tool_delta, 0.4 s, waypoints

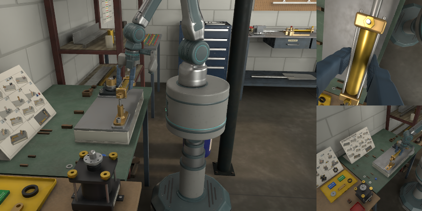R -139 431 1174, -14 99 -1, 99 14 -8, 36. Base. Camera 1441, 0 41 91, 100 0 0

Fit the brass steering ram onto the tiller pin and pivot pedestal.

R500500499501500500490 B500500500
